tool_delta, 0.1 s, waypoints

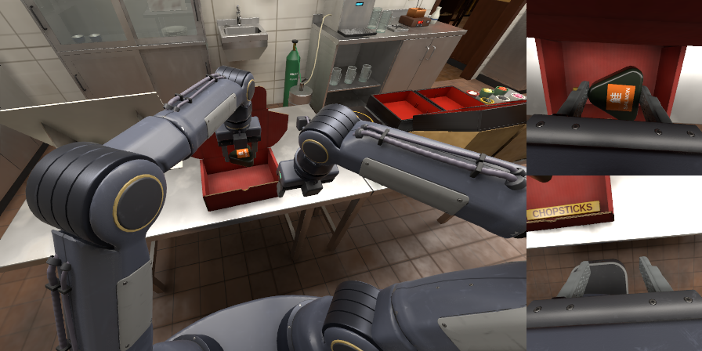R 80 402 317, -7 95 30, 97 0 23, 70. L -68 421 459, -3 99 14, 98 0 21, 69. Base. Camera 548, 0 74 67, 100 0 0

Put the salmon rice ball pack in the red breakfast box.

R500500500 L503537517500500504499 B500500500
